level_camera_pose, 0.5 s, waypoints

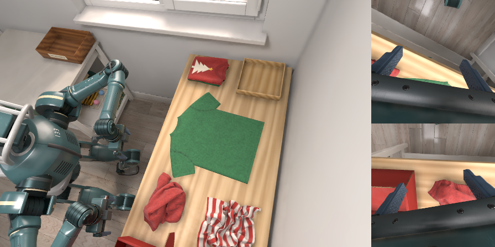R -431 876 30, 0 100 0, 3 0 100, 110. L -414 905 337, 0 100 0, 3 0 100, 110. Base. Camera 1045, -13 89 43, 99 14 0
R392719257500600500503500600110 L397726334500600500503500600110 B500500500

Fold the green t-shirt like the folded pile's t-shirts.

R392719258500600500503500600110 B536547474
